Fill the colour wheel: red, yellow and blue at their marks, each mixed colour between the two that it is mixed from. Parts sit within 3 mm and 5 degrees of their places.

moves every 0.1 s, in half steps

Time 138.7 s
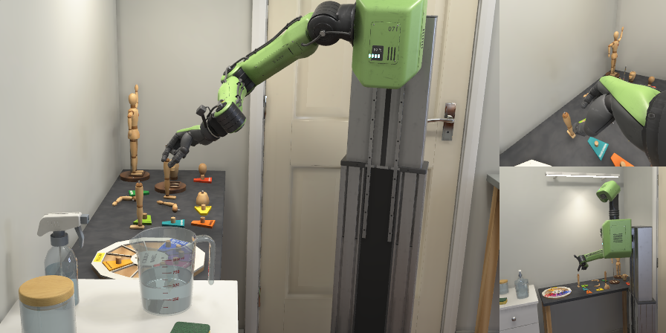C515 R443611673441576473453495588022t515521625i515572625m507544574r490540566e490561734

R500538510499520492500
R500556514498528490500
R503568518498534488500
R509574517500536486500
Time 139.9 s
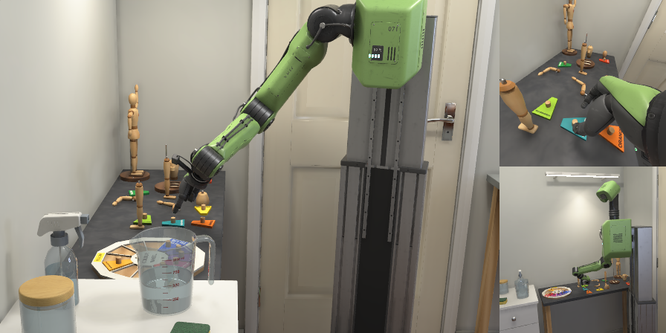C515 R448648681457590504503497600022t515521625i515572625m507544574r490540566e505584712

R502504500
hold
hold
R496510501t500505500i500497500
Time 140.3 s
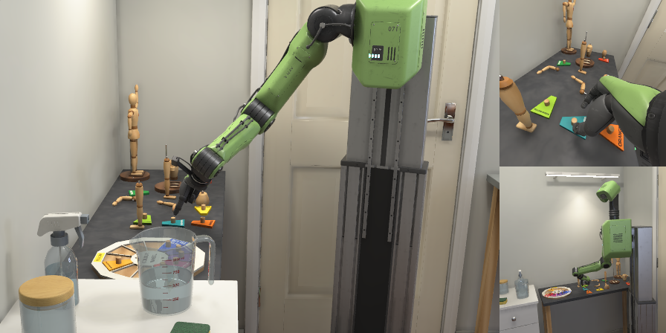C515 R448648681457590504503497600022t515521625i515572625m507544574r490540566e506585712

R490522502498500498500i500496500
R488528502498502498500t500505500i500496500
R490528500498502498500t500505500i500496500
R492522499498500498500t500505500i500496500
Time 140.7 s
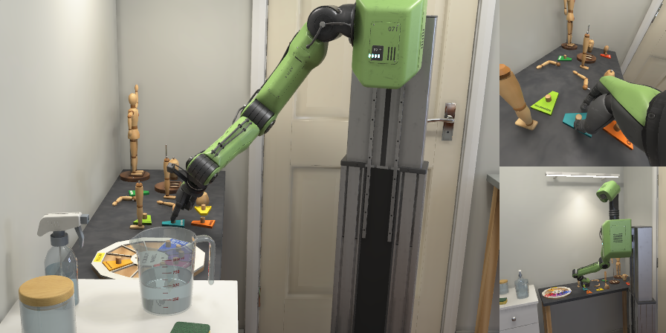C515 R446655682459591503504499600012t515528625i515567625m507544574r490540566e506585709

R496516501498500498500t500505500i500496500
R498508500t500504500i500496500
Rt500505500i500496500
Rt500505500i500496500
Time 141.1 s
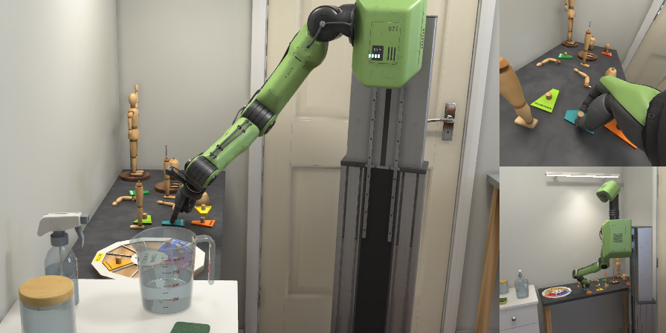C515 R445656682459591502504500600004t515534625i515562625m507544574r490540566e506585708

Rt499505500i500496500
Rt500505500i501495500
Rt500504499i500496499m500500499
Rt501509497i501492497m500500497r500500498
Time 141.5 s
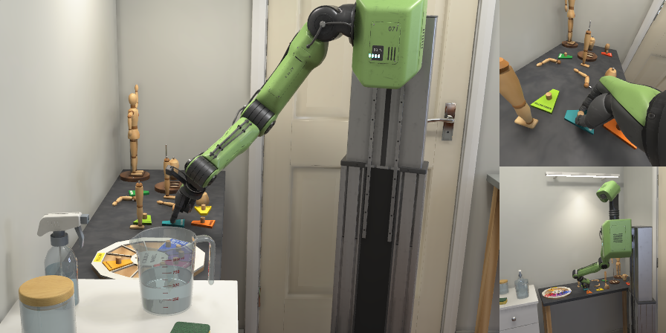C515 R445656682459591502504500600002t515536625i515561626m507544574r490540566e506585708

Rt501513495i502488495r500500497
Rm500500497
Rt501513495i502487496m500500497r500500497
R502500500m500500497r500500497
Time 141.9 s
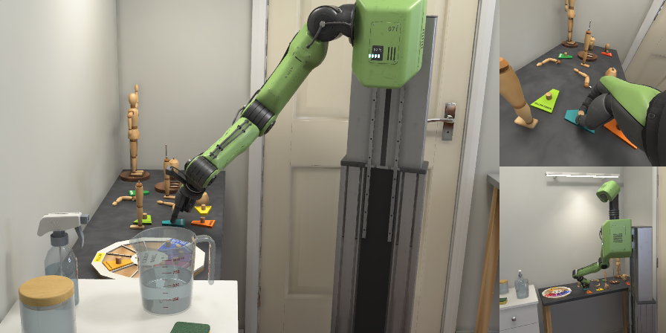C515 R445656682459591502504500600000t515537624i516560625m507544570r490540562e506585708

Rm500500497
Rm500500497r500500497
hold
R500490500500498502500t502513496m500500497r500501497
R500474498502498502500
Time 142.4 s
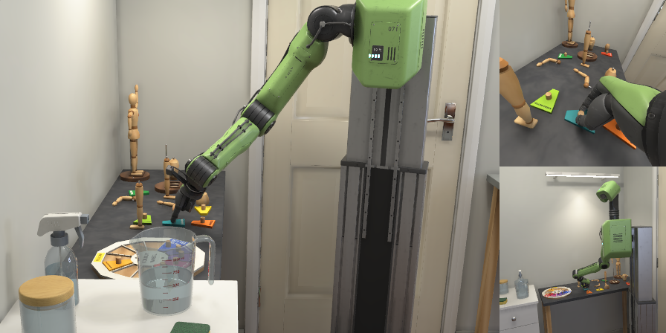C515 R445655682459591502504500600001t515537624i516560625m507544566r490541558e506585708

R496460486502488500500m500500497
R487450468500470498500r500501499
R480452448497456494500
R478466435495446493500
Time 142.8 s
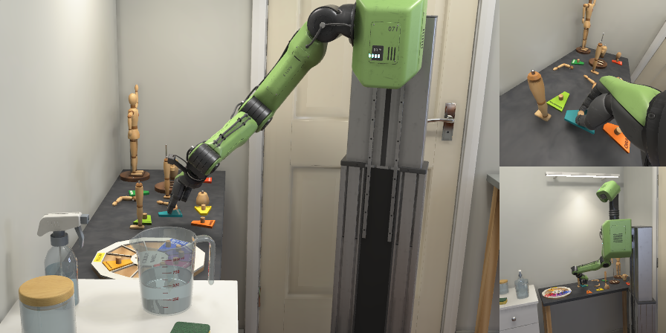C515 R443646675461592494484500599001t515537624i516560625m507544563r490542556e503583712

R477478431493440493500
R481484428493440495500
R485486429495440497500
R487488429496438501500
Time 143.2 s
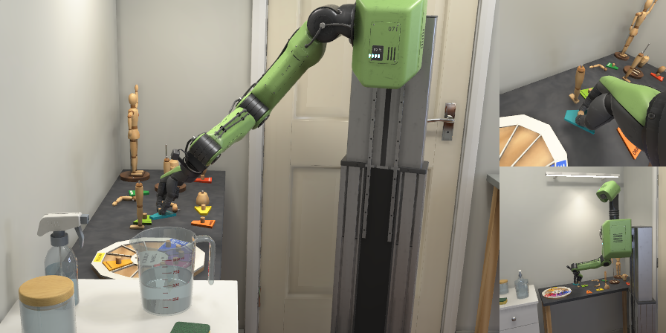C515 R439642658472593474442505582001t515537624i516560625m507544563r490542556e501581714

R489492431496438503500
R494494432497438505500
R496500434497438507500
R498506436499440508500
